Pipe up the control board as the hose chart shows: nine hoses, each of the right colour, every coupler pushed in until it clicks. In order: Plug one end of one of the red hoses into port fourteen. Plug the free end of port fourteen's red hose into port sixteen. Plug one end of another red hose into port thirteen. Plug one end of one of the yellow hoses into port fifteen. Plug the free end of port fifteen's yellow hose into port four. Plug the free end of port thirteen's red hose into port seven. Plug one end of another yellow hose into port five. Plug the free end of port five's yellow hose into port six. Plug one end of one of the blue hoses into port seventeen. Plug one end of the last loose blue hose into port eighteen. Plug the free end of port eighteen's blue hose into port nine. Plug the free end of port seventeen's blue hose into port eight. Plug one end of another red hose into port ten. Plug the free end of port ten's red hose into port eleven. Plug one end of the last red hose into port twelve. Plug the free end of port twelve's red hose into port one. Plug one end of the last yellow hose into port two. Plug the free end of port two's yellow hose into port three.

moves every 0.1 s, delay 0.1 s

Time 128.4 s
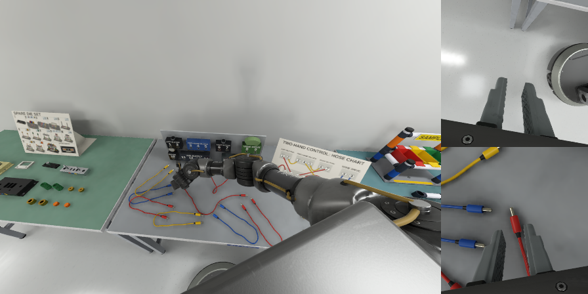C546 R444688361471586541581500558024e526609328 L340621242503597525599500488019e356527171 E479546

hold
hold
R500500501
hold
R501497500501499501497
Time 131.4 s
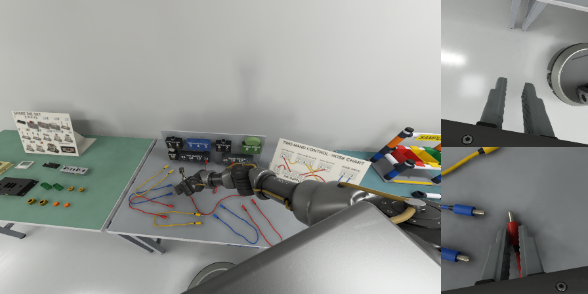C546 R441702364461579547577500564012e525614322 L340621242503597525599500488019e356527171 E479546

hold
hold
R501492501
R503483501
R505474503500501500500e515489517
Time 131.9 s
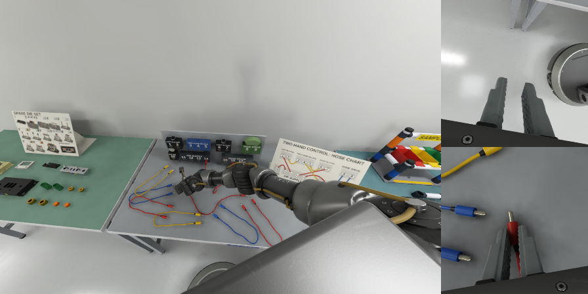C546 R442700365461579547577500564011e525614323 L340621242503597525599500488019e356527172 E479546

R507470503500503501500e516488518
R508469505499508502500
R511472506497512504500
R512481508497515505500
R513491508497517505500
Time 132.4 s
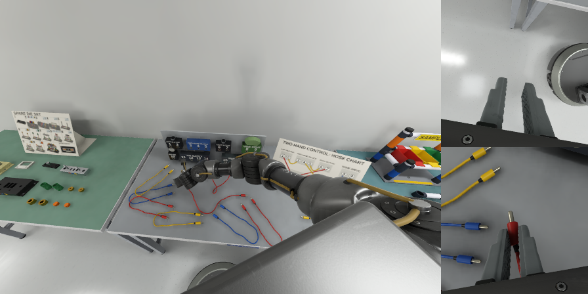C546 R446685367464579550585505553011e534610330 L340621242503597525599500488019e356527171 E479546

R513498508498518505500
R514499509498518505500
R515499510498517506500
R515500511499517506500
R516500514500518506500e504504498
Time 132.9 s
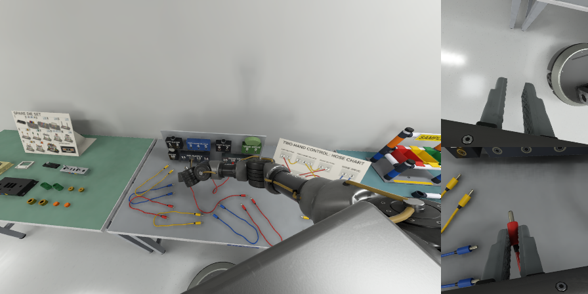C546 R453684372473578556596515524011e538614329 L340621242503597525599500488019e356527172 E479546

R517501516499518505500e503502499
R516504522500517505500
R514508527500515505500
R510511530500510504500
R508512530500506503500
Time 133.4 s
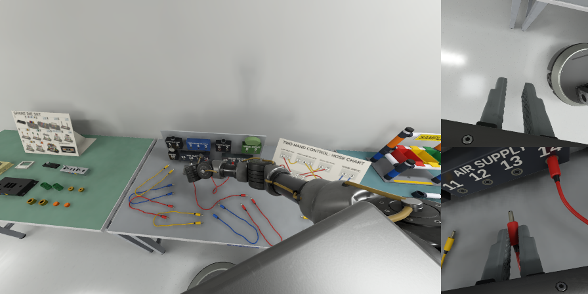C546 R461686383484577562597524496011e539616327 L340621242503597525599500488019e356527171 E479546

R505511526
R503508519
R501504511
hold
hold
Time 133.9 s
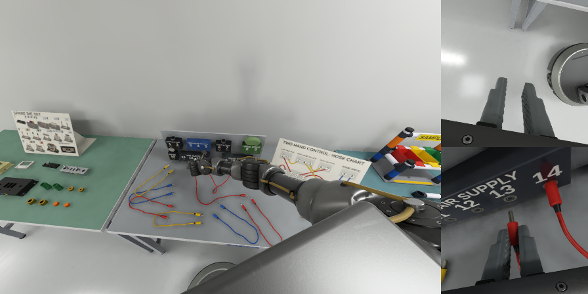C546 R463691393485576563596526492011e533614327 L340621242503597525599500488019e356527171 E479546

hold
R502499503502500500500
R504499506503501499500
R503500507
R501500506
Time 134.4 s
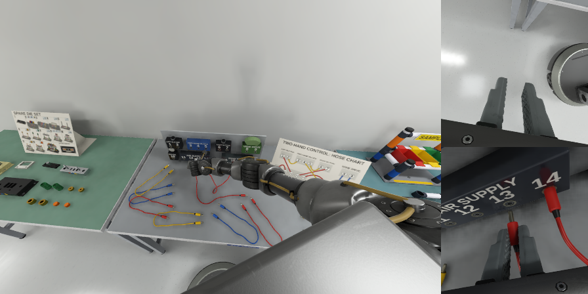C546 R463690394486575565596525492011e533614327 L340621242503597525599500488019e356527171 E479546

R501501506
R501501506
R501501506
R501500506
R501499504
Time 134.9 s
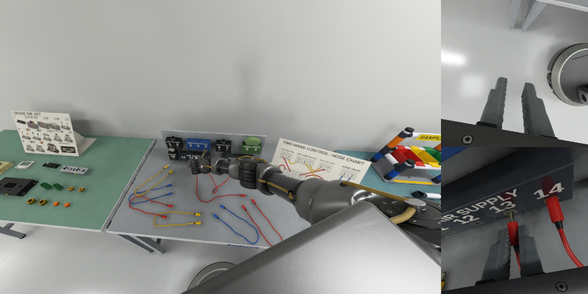C546 R464691397486575565596525492011e530613327 L340621242503597525599500488019e356527171 E479546

hold
hold
R501500507
R501500512502500501500
R501500515
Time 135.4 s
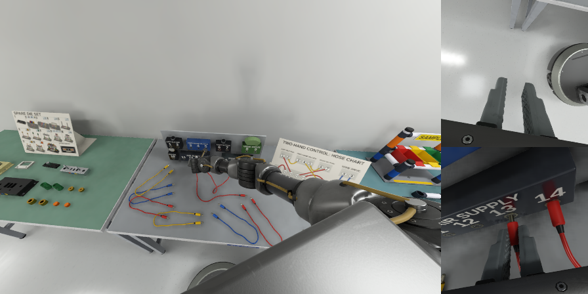C546 R464691399486575565596525492011e529612327 L340621242503597525599500488019e356527172 E479546

R501499514502501500500
R501500514502501500500
hold
R501499503501500501500
R501499498500499501500
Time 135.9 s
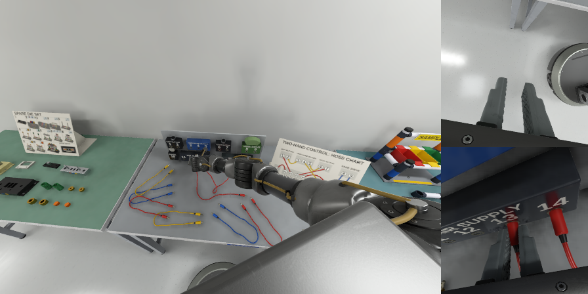C546 R464691402486575565596525492011e526611327 L340621242503597525599500488019e356527172 E479546

R500499496
R500499496500500500500
hold
R500499497
hold
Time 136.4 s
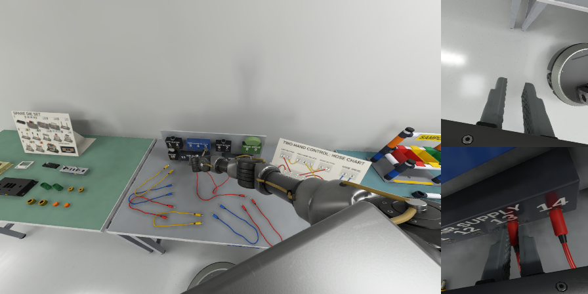C546 R464691400485574565596526493011e528612326 L340621242503597525599500488019e356527171 E479546

hold
R500499497500500500510
R500499497500500500509
hold
hold
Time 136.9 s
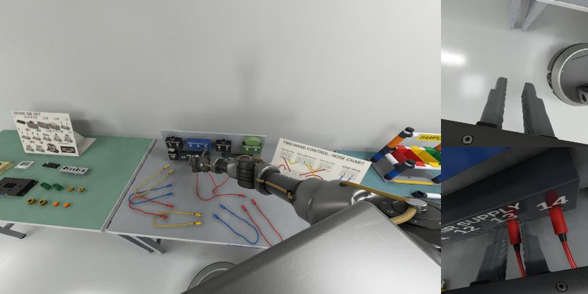C546 R464691400485574565596526492021e528612326 L340621242503597525599500488019e356527171 E479546

R502496497e508498505
R506489494e521498509
R512482489499499500500
R519478482499498500500
R528478476499494499500
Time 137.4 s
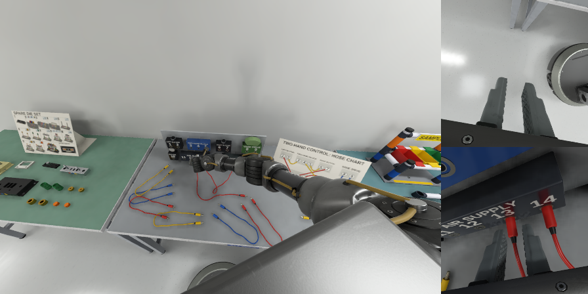C546 R467686396485575565596526493020e537612329 L340621242503597525599500488019e356527171 E479546

R536481472499489498500
R543485470499486497500e567498505
R546490469499485497500e565494502
R548494468498485497500e564491498
R548498468498485497500e561489494
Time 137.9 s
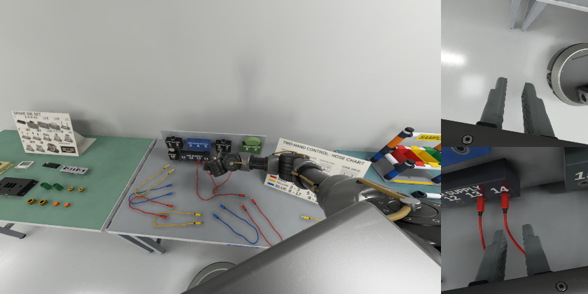C546 R487677381475576560597522513020e568612333 L340621242503597525599500488019e356527171 E479546

R549500468499485497500e560486492
R549502468499486497500e557484489
R549503468499486497500e555482486
R550503469499486497500
R550503469499486498500
